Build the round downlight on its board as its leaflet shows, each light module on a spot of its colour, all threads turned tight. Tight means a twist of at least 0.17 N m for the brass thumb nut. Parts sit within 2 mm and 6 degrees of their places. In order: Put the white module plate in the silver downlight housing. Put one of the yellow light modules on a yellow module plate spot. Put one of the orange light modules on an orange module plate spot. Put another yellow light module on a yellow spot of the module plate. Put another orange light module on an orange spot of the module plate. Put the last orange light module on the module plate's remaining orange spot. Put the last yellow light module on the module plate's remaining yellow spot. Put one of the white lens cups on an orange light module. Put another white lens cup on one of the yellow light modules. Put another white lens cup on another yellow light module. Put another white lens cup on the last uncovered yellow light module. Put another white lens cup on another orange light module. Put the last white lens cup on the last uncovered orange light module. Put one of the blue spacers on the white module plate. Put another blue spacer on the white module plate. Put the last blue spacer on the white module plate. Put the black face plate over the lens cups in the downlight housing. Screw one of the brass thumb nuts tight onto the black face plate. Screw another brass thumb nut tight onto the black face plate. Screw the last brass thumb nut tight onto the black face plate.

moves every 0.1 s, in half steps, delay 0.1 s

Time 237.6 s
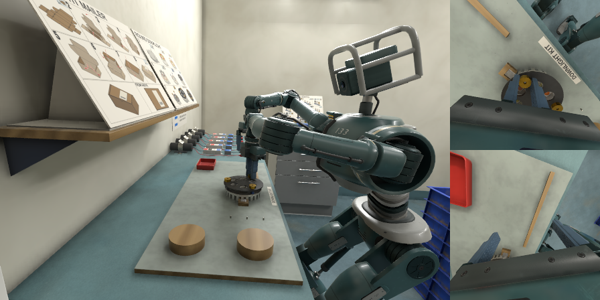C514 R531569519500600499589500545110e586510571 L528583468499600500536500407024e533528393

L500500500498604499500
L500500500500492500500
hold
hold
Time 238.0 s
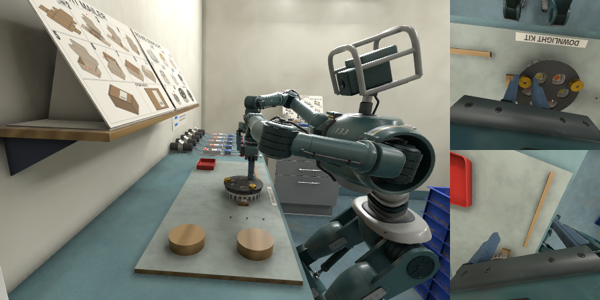C514 R531569519500600500589500545110e586510571 L528583468500600500493500400025e533529393

hold
hold
L500500500500544500500
L500500500498588499500
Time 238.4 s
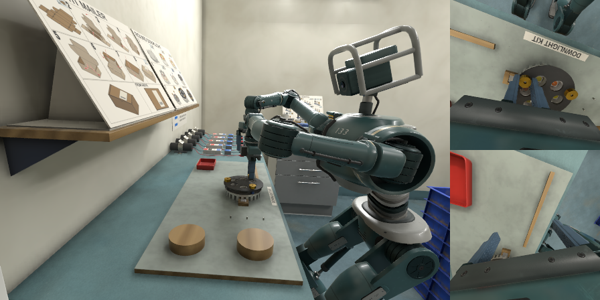C514 R531569519500600500589500545110e586510571 L528583468500600500499500400024e533529393

L500500500498606499500
L500500500500600500500
L500500500500562500500
L501500498500522500510
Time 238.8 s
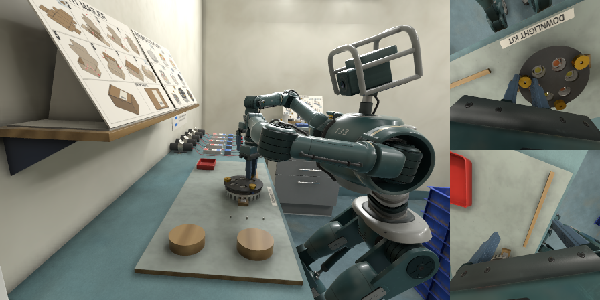C514 R531569519500600500589500545110e586510571 L528583468500600500434500425025e533531393

L500500500500504500510
hold
hold
L500498500
L501486498
